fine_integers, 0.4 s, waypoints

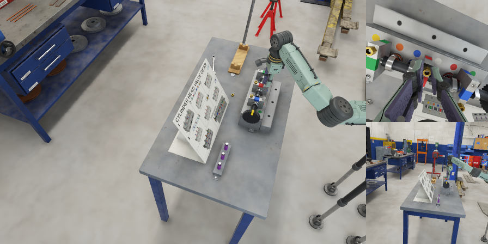R 743 131 182, 0 0 -100, -59 81 0, 12. Base. Camera 499 1117 1107, 38 -47 -80, -80 -60 -3
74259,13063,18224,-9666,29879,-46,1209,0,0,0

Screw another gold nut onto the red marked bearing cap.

74267,13049,18119,2908,31266,-48,654,-4,-5,0
